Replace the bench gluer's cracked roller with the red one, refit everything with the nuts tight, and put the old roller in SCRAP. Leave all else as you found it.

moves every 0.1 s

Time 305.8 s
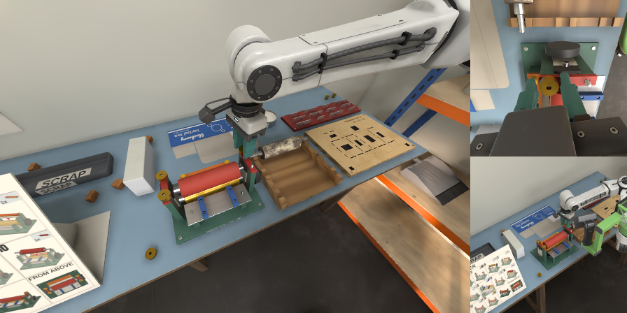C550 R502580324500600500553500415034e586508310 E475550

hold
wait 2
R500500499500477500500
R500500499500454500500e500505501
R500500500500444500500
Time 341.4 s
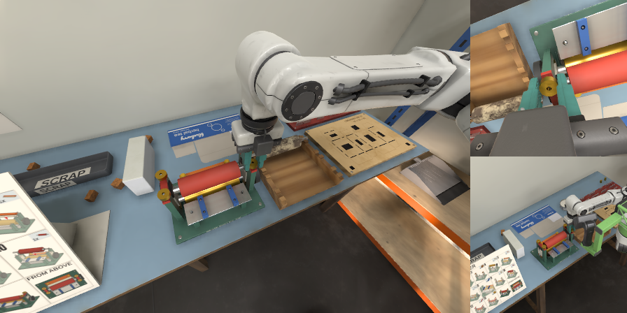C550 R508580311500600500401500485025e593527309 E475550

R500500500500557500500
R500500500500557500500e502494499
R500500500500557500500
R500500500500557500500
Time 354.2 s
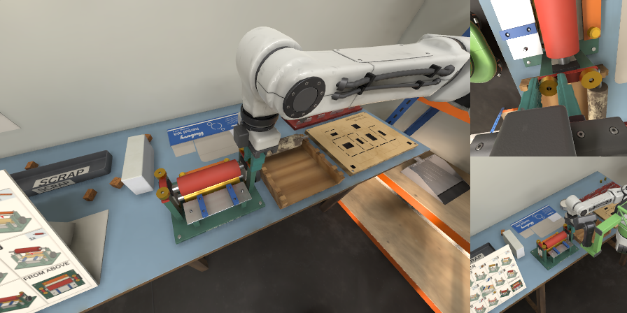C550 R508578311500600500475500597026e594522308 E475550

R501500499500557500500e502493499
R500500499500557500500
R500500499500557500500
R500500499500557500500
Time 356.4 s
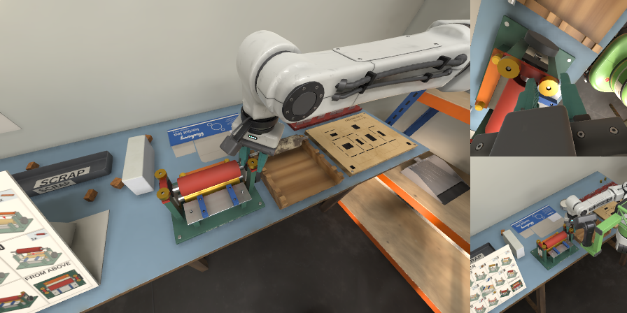C550 R508579311500600500593500464034e594517308 E475550

R500499500500446500500
R500500500500446500500
R500500500500447500500e501504500
R500499500500447500500
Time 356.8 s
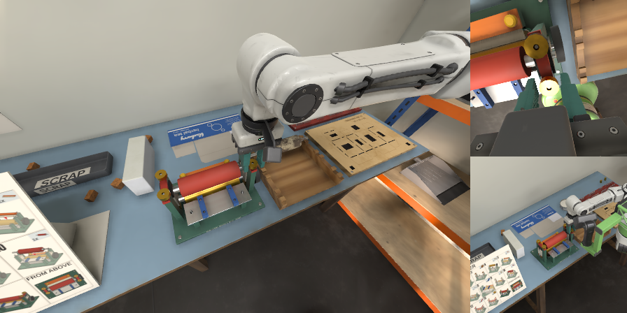C550 R508580311500600500591500540034e594519308 E475550

R500499500500447500500
R500500500500446500500e501504500
R500500499500446500500
R501500499500447500500
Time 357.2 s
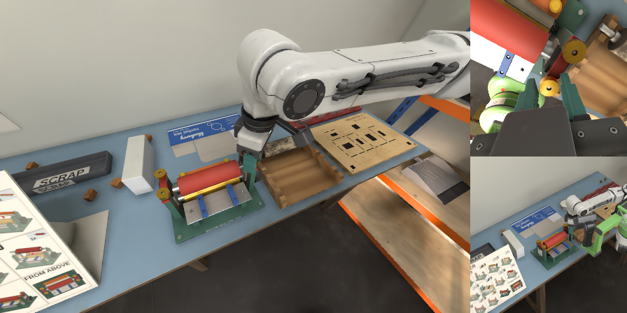C550 R508579311499600500536500593034e594520308 E475550

R500500500500447500500e498504501
R500500500500446500500
R500500500501446500500
R500500500501447500500e501503500
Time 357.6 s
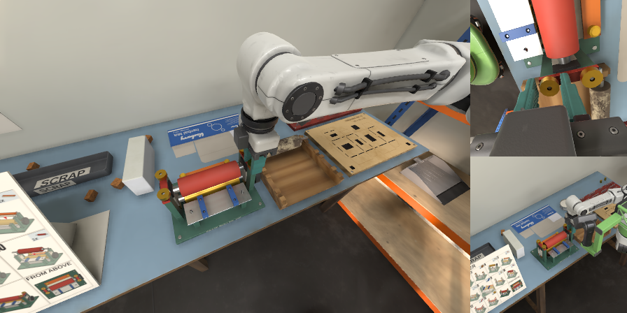C550 R508580311500600500459500591034e594524308 E475550

R500499500500447500500
R500499500500446500500
R500500500500446500500
R500500500500447500500e498503501
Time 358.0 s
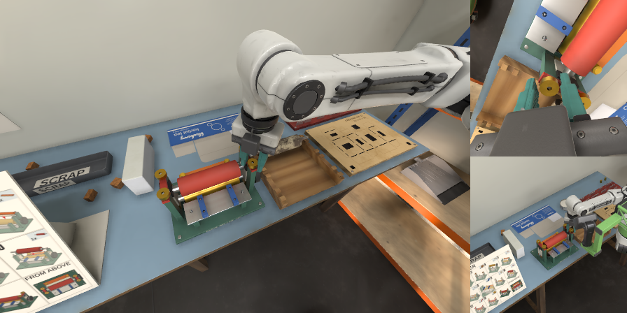C550 R508579311500600500406500535034e594525308 E475550

R500500500500447500500
R500500499500446500500
R500500499500446500500e500504501
R500499500500447500500
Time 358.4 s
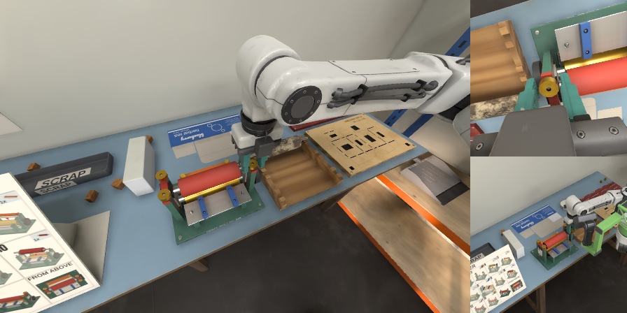C550 R508580311500600500409500459034e593528309 E475550

R501499500500447500500e501500500
R500499500500446500500
R500500500500446500500
R500500500500450500466
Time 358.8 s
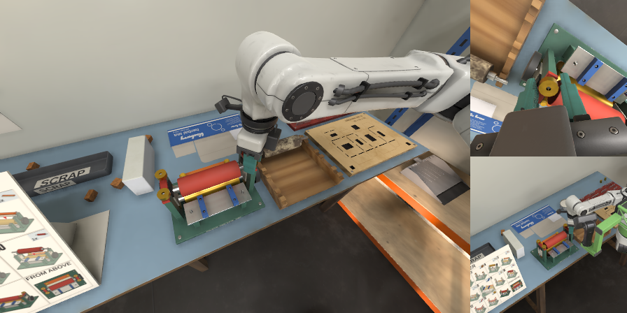C550 R508579311500600500465500406034e593528309 E475550

R500500500500468500500
R500500500500486500500
hold
hold
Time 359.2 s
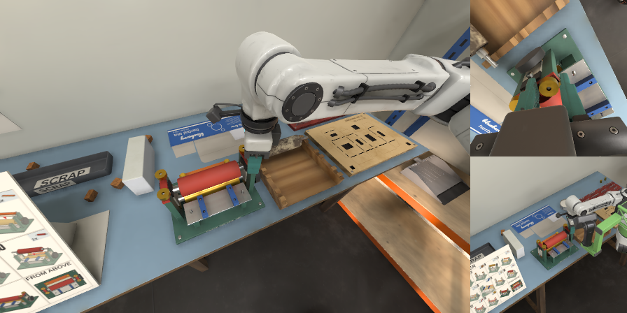C550 R508579311500600500495500400028e593530309 E475550

hold
hold
hold
hold
R500499499500523500500e500495500
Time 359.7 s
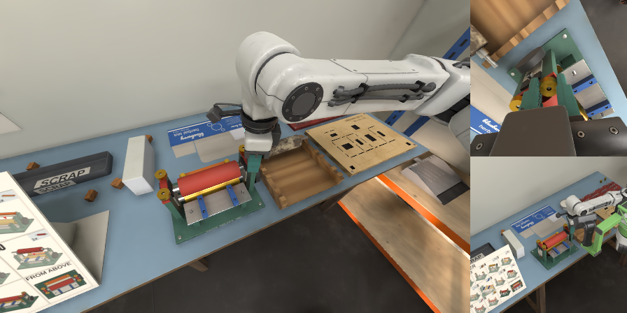C550 R508579311500600500495500400024e593530309 E475550

R500499499500547500500
R500499499500556500500
R500500500500557500500e501494500
R500500500500557500500
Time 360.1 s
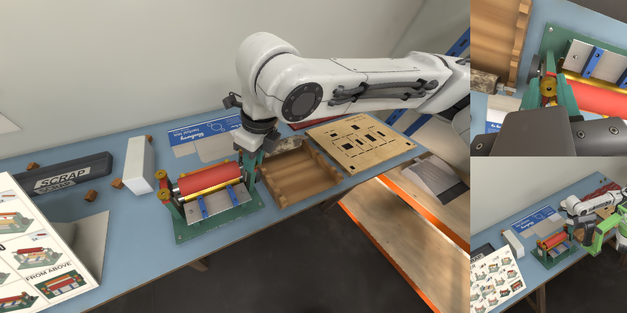C550 R508580311500600500428500430024e593528309 E475550

R500500500500557500500
R500500500500557500500e500497500
R500500500500557500500
R500500500500557500500e500495500
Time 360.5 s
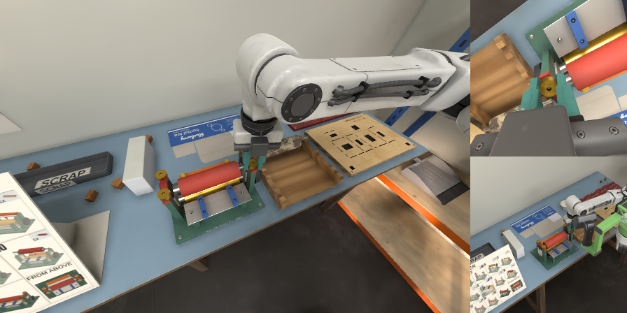C550 R508580311500600499400500507024e593527309 E475550

R500500500500557500500
R500500500500557500500e502494499
R501500500500557500500
R501500500500557500500
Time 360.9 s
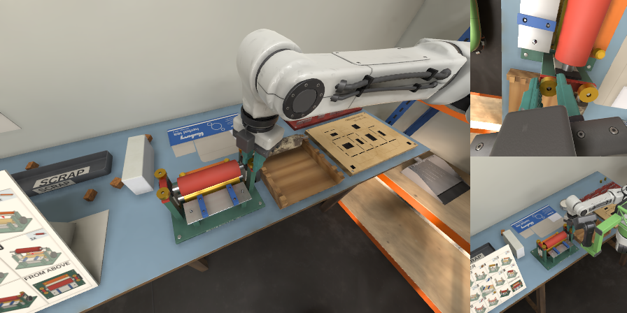C550 R508578311500600500438500579024e594523308 E475550

R501500500500555500500
R500500499500549499500e501493500
R500500499500542499500
R501500499500538500500
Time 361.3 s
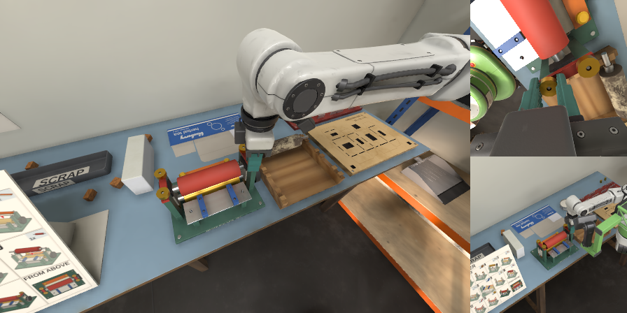C550 R507579311499600500506500600024e594521308 E475550

R501500499500537500500
R501500499500537499500
R501500499500537500500
R501499499500537500500e499495500
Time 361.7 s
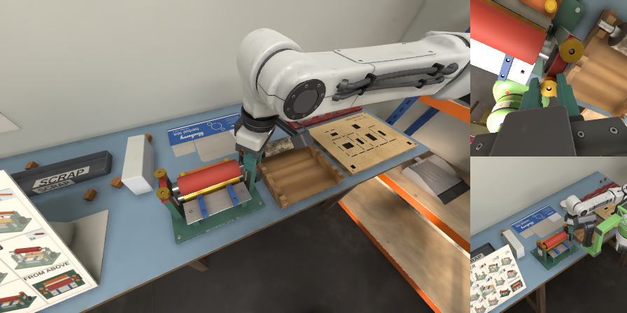C550 R508579311499600500557500582024e594520308 E475550

R501499499500537500500
R501499499500537500500
R501499499500536500500e500494499
R500499499499536500500
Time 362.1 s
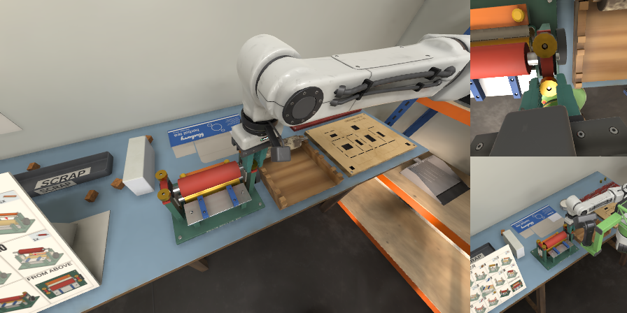C550 R508580311500600501591500541024e594520308 E475550

R500499499499537500500
R500499499500537500500
R501499499500537500500
R501499499500537500500e501494499
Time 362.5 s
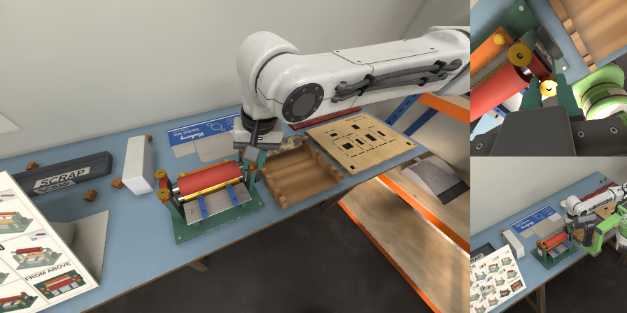C550 R508579311500600500599500488024e594518308 E475550

R500499499500537500500
R500499499500538500500
R500499499500536500500
R500499499500528500500
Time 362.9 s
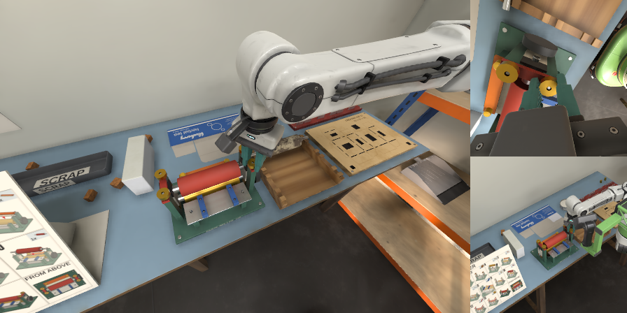C550 R508579311500600501580500440024e593516308 E475550

R500500500500491500500
hold
hold
hold
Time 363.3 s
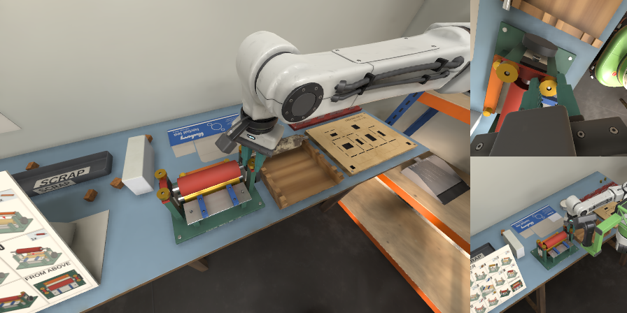C550 R508579311500600500584500445024e594517308 E475550

hold
R500500500500509500500
R500500500500519500512e499496500
R500500500500517500500
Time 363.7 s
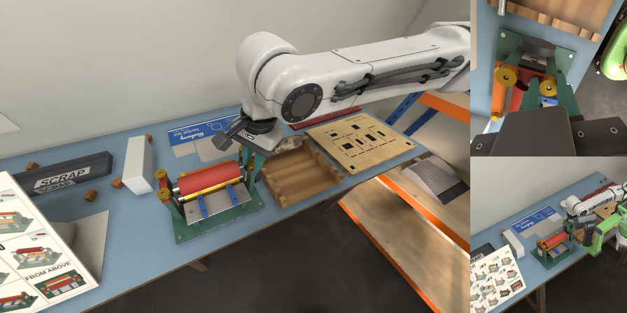C550 R508580311500600500575500434024e593517308 E475550

hold
hold
hold
hold
hold
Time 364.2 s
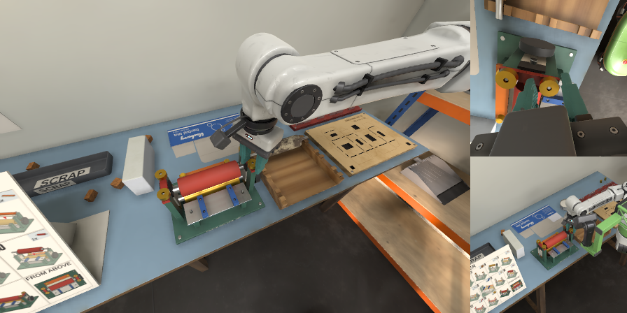C550 R508580311500600500572500431036e593516308 E475550

hold
R500493500
R501486500500499500530
R503484503500496500500
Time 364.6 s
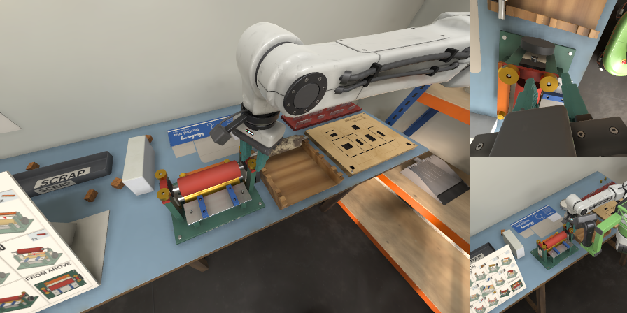C550 R508576311500600501573500432036e594515308 E475550

R505486507500491500500
R508489512500481500500
R512493516500471500500
R516497521500461500500
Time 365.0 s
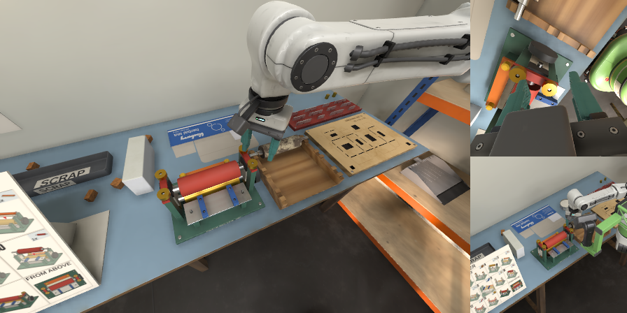C550 R512572317500600501591500459062e597514306 E475550

R519499525500454500500e514509493
R520502526500451500500e513509493
R520503526500450499500e512510494
R519505526500449499500e509514496
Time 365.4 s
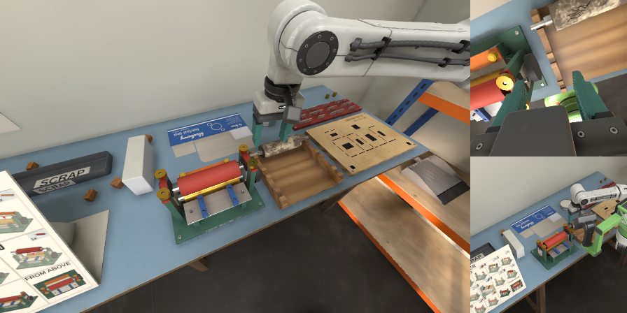C550 R521573328500600500596500529066e602518303 E475550

R519506526500449500500e508514496
R519508525500450500500e509513495
R519508525501450500500e508510495
R519509525501449500500e506509496
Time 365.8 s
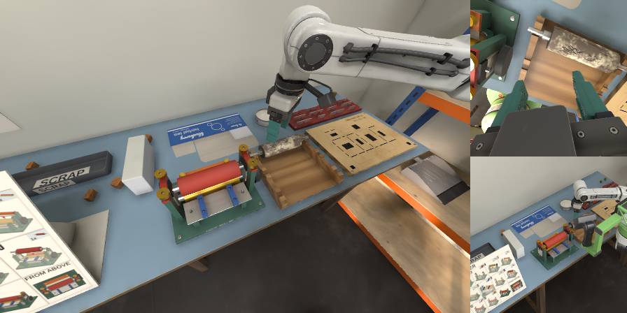C550 R529576339499600500551500586066e606524301 E475550

R520510526500448500500e504510498
R519511525500449500500e504509498
R517512523501452500500
R514513519501461500500
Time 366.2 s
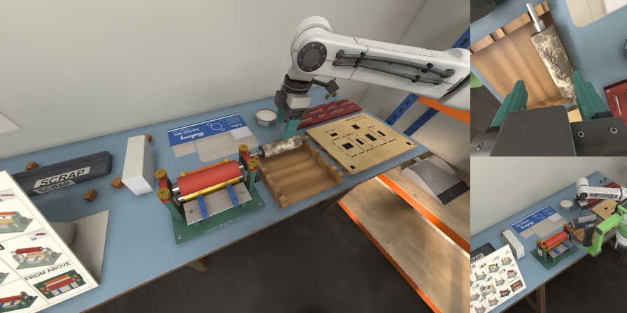C550 R537581349499600499482500598066e607528300 E475550

R511511515501473499500
R507511509501484499500
R503512505500492500500
R502509502500497500500
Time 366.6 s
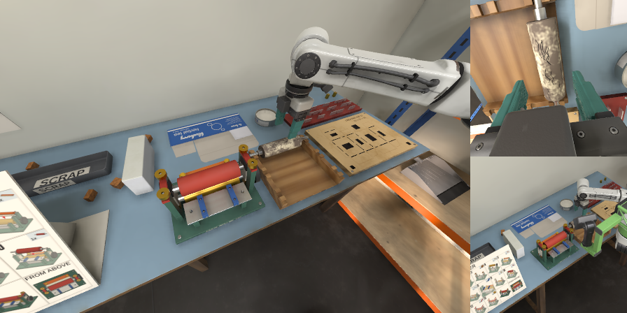C550 R539586353500600500461500592066e607532300 E475550

hold
R500500500
hold
hold
R500505500
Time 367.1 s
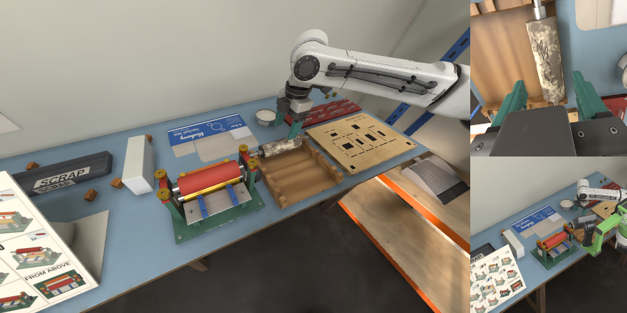C550 R539587353500600500461500592066e607532300 E475550

R500513500e500504499
R500523500
R501531501500501500500
R501534501
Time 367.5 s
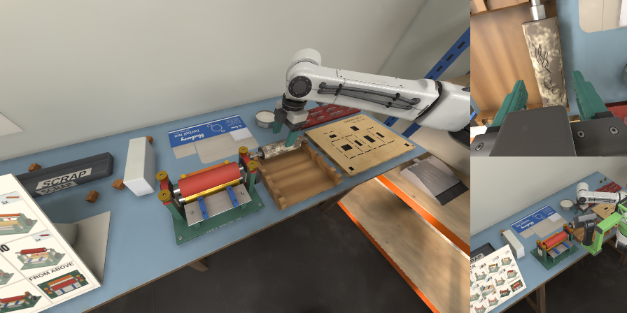C550 R539598353500600500462500592066e607539299 E475550

R500528501
R500521500
R500516499
R500509500
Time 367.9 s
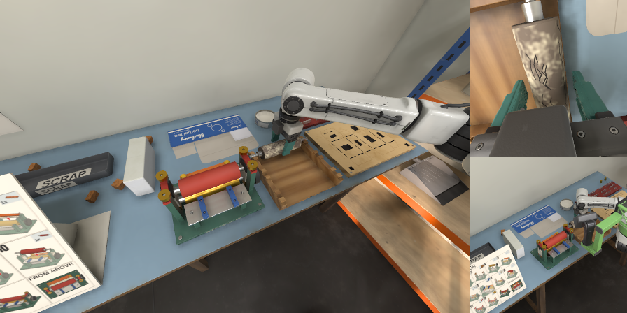C550 R540608353500600500462500593066e606545299 E475550

hold
R500500500
R500500499500500500460
R500500500500500500460
R500500500500500500460
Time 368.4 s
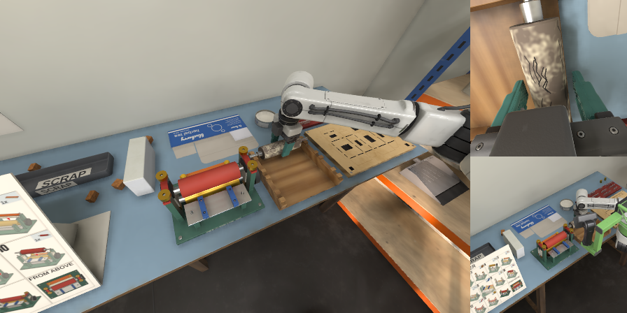C550 R540609353500600500462500593061e606545299 E475550

hold
R500499500500500500460
R500499500500500500460
R500499500500500500490
R500499500500500500490
R500499500500500500490
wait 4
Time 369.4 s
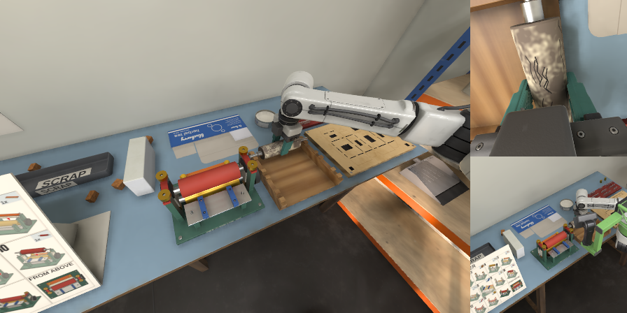C550 R540609353500600499462501593049e606545299 E475550

R500491500e502493500
R499481500e502488501
R493471498e499484504
R484464495e495481507
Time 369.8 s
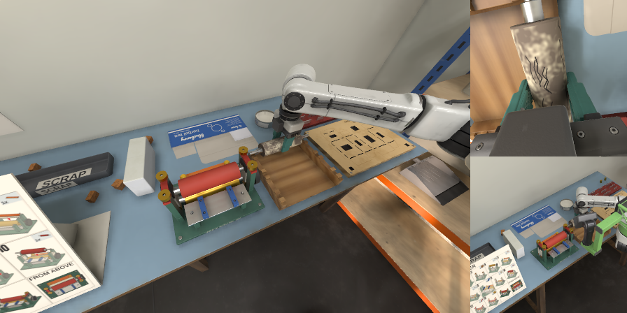C550 R538603353500600500462500593049e606542299 E475550

R475461491e490480510
R470461490e486478512
R466463488e481480514
R465463488e480481513
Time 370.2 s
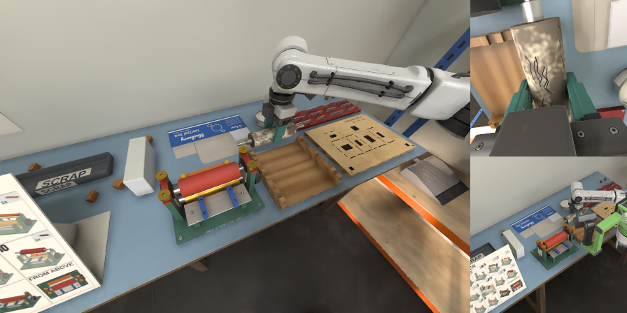C550 R526587349500600500462501593049e600533305 E475550

R465463488e478480513
R465464488
R465467487
R467468488e475479510
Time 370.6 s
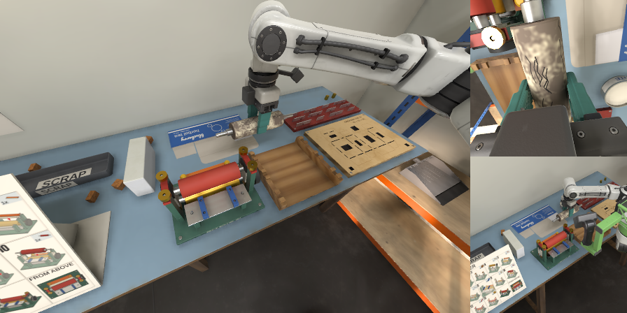C550 R511573344500600500462501593049e590525310 E475550

R474475491e480482507
R483483494e487488504
R492491497
hold
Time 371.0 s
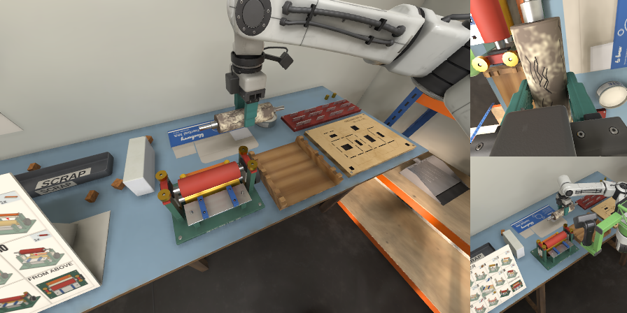C550 R503566341500600499462501593049e583519313 E475550

R500498500
hold
E502500
E518498
E547495
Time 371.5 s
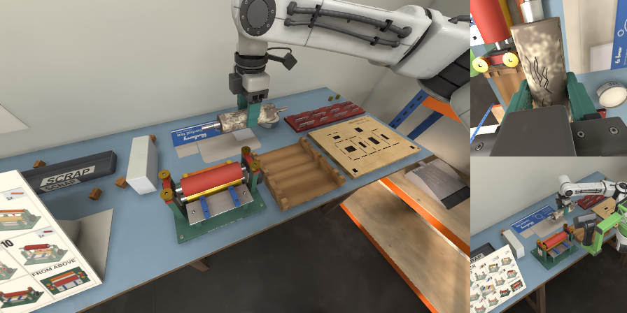C550 R508566340500600499466501594049e586520309 E477550

E581491
E609488
E623487
E621487
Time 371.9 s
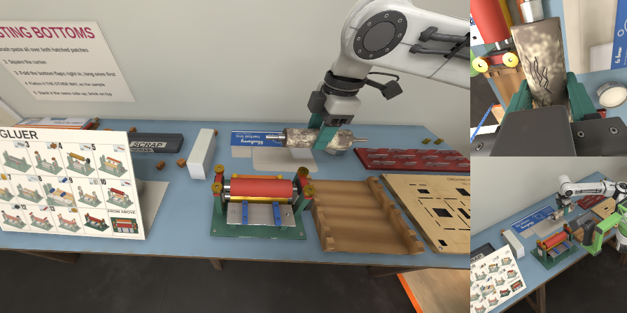C547 R555567323500600499511501599049e612521259 E504547

E602489
R500498500501500500500 E569493
hold
hold
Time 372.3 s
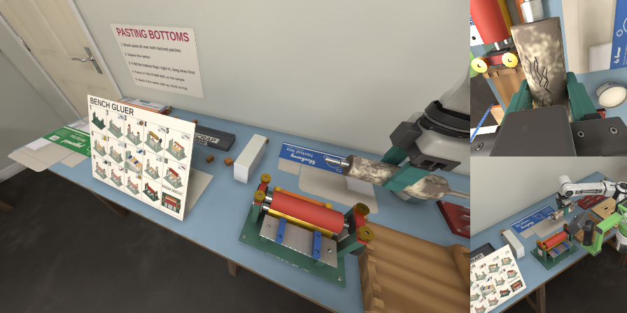C545 R580567301500600500540500592049e616521223 E521545

hold
hold
R500497499
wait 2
B502502500
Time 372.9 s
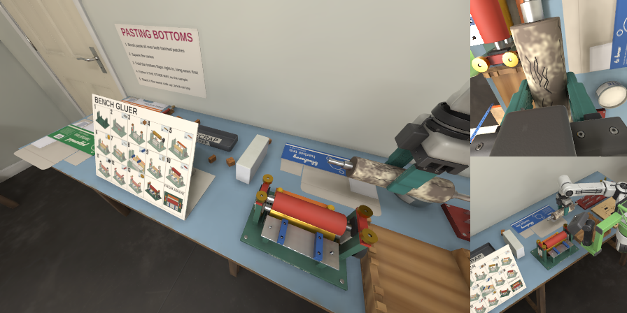C545 R581567300500600500541500591049e616521222 E521545

B506508500
B512515500
B519523500
B524529500
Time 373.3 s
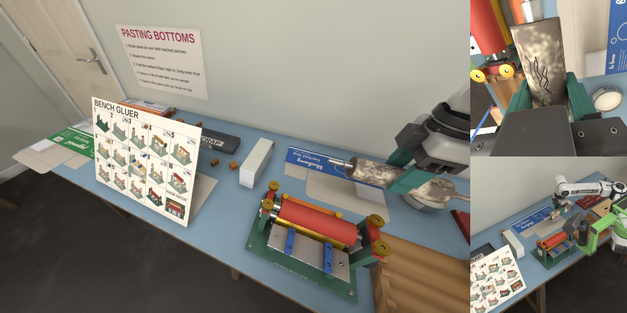C545 R581567300500600500541500591049e615521222 E521545

B528535500
B532539500
B535542500
B536543500
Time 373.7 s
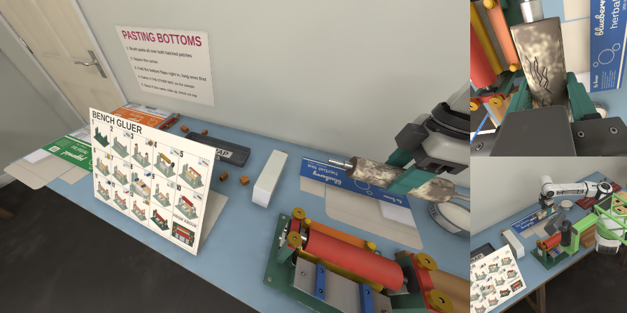C545 R581567300500600500541500591049e615521222 E521545

B536544500
R500498500 B535543500
B533540500
B529536500
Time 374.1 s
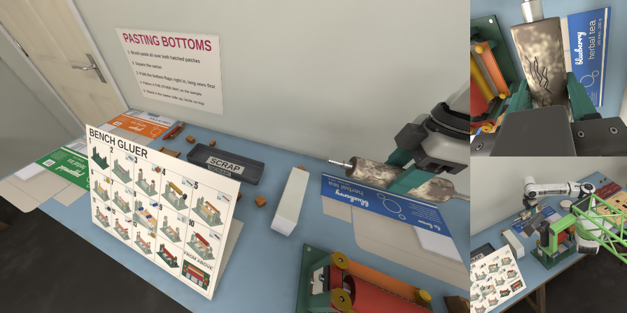C545 R581567300500600500541500591049e615521222 E521545

B525531500
B521526500
B516519500
B509511500
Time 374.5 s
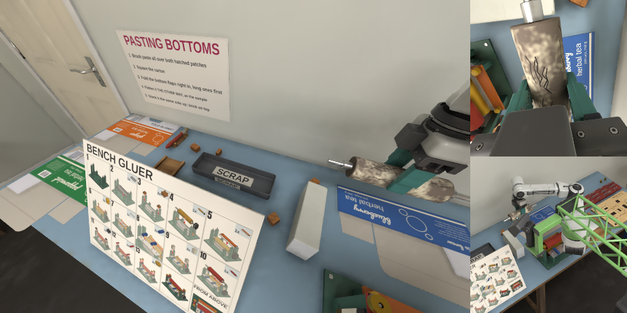C545 R581567300500600500541500591049e616521222 E521545

hold
hold
hold
hold
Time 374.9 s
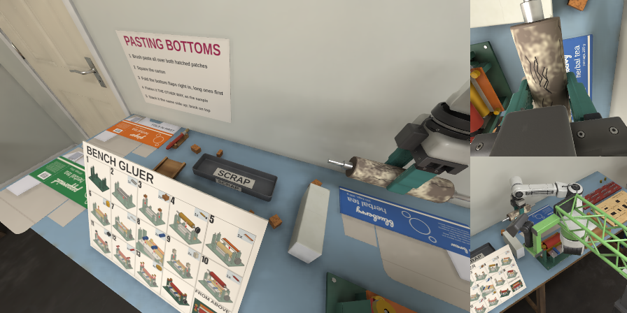C545 R581567300500600500541500591049e616521222 E521545

hold
R491501504
R480504509
R467508515
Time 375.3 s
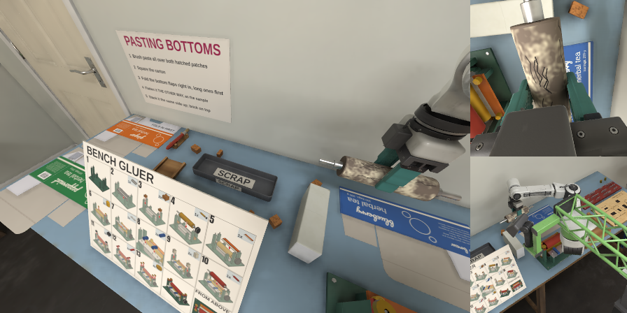C545 R575569303500600500541500591049e614522225 E521545

R459510519e482504533
R453513522e479504535
R452513522e476504536
R452513522e474506535
